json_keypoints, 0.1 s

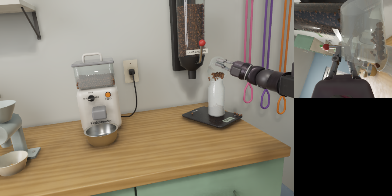R 559 646 253, 9 94 32, 10 31 -94, 6. Camera -370 373 378, 79 56 -27, 56 -83 -8
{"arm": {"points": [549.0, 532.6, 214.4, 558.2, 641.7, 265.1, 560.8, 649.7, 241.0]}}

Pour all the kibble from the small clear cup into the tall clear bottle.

{"arm": {"points": [550.7, 532.8, 214.3, 561.4, 642.2, 263.5, 562.5, 648.7, 244.6]}}
